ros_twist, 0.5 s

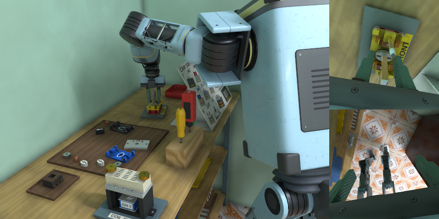R 330 -157 301, 0 0 -100, 0 -100 0, 110. L 561 379 67, 1 0 -100, -32 -95 0, 35. Base. Camera -723 545 572, 91 -15 -39, -18 -98 -4

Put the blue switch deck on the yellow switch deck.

right_twist: {linear: {x: 0.000, y: 0.000, z: 0.000}, angular: {x: 0.00, y: 0.00, z: 0.00}}
right_gripper: {position: 0.110}
left_twist: {linear: {x: -0.005, y: 0.003, z: 0.140}, angular: {x: 0.01, y: 0.01, z: 0.03}}
left_gripper: {position: 0.035}
cmd_vel: {linear: {x: 0.000, y: 0.000}, angular: {z: 0.000}}
